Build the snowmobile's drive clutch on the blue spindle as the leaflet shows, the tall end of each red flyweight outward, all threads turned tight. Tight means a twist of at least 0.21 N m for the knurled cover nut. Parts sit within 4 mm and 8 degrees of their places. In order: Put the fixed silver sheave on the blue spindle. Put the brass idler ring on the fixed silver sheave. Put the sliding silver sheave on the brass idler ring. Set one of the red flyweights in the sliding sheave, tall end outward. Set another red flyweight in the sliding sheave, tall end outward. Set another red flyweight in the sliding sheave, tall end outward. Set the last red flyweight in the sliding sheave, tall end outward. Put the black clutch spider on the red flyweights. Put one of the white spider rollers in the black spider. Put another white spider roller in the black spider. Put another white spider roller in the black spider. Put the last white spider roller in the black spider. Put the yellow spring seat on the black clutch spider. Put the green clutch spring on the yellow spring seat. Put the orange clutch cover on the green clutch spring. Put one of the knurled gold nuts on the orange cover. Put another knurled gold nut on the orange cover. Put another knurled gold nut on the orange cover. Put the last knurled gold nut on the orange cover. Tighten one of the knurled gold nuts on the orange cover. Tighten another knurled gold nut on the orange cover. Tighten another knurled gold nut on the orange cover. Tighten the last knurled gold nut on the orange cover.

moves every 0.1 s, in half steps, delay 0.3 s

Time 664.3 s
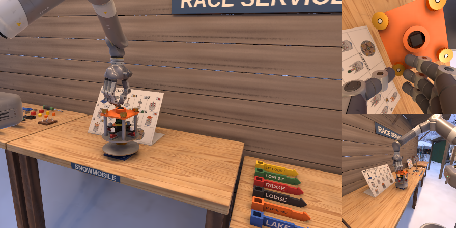C515 R442560519500600500430500429014t500480676i530518678m500518678r470518678e434445432

R500524500501508498500
R500518500501542498500e481492517
R498512499500580500500e471484521
R497512501499598502500
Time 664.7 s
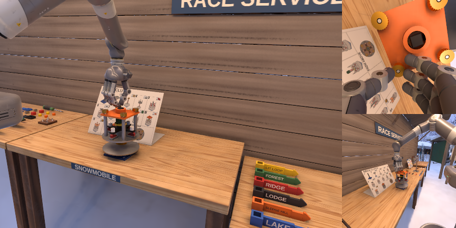C515 R442562519500600500428500431014t500481675i530518678m500519678r470518678e434446433

R501512498499602502500t500499501
R501510496499604502500m500498499
R499510497499606502500t500498501
R498510499499604502500m500497499
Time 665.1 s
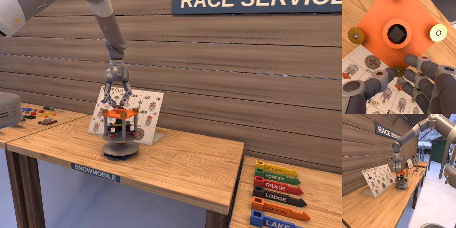C515 R442562520501600501400501491016t500481675i530518678m500520679r470518678e428442436

R499510497499604502500
R499510497499606502500t500499502
R498510499499608502500
R498510499499608502500m500496499e482496515
